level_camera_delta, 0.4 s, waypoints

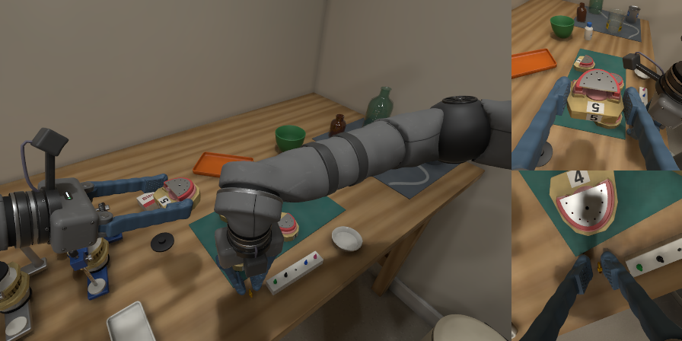R -13 480 266, -3 100 8, 96 1 29, 13. L -140 302 315, 68 39 62, 67 0 -74, 67. Camera 508, 0 62 79, 100 0 0

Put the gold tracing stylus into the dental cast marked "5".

R501519499500502499500 L500500500500500500490
